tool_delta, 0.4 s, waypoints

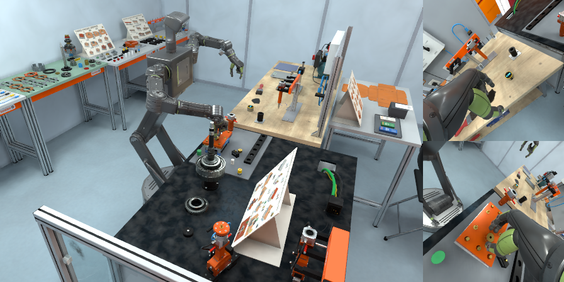R 54 874 1424, -1 100 0, 26 1 97, 29, tips 15 25 125, 24 69 125, 7 69 125, -10 40 66, -22 39 59. L 200 767 2070, 0 100 0, -84 0 54, 34, tips 15 -13 124, 15 -80 125, 6 -43 74, -10 -40 66, -21 -39 60. Base. Camera 1834, 2 54 84, 100 -3 0

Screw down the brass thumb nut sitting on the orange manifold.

R499501507500500448495t500502500i500496500m499496500r500500500l500500500 L499499501500500500501t500500500i501501499m500500500r500500500l500500500 B500500500
